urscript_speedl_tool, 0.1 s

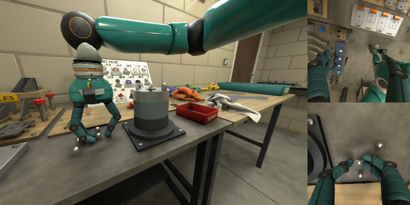R -146 152 243, 0 100 0, -87 0 -49, 22, tips 0 -21 145, 12 18 147, -12 17 147. L -460 -244 -172, 0 100 0, 77 0 64, 126, tips 0 75 145, 12 -74 147, -12 -74 147. Base. Head -40 15. Camera 1019, 0 26 97, 100 0 0

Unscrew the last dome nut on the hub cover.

speedl(in_tool([0.003, -0.004, -0.139, 0.00, 0.00, 0.30]), a=5) # right
rq_move(224) # right
set_thumb([0.000, 0.023, -0.010]) # right
set_index([0.000, -0.017, -0.010]) # right
set_middle([0.000, -0.018, -0.010]) # right
speedl(in_tool([0.000, 0.000, 0.000, 0.00, 0.00, 0.00]), a=5) # left
rq_move(0) # left
set_thumb([0.000, 0.000, 0.000]) # left
set_index([0.000, 0.000, 0.000]) # left
set_middle([0.000, 0.000, 0.000]) # left
set_base([0.000, 0.000, 0.00])
set_head([0.00, 0.00])
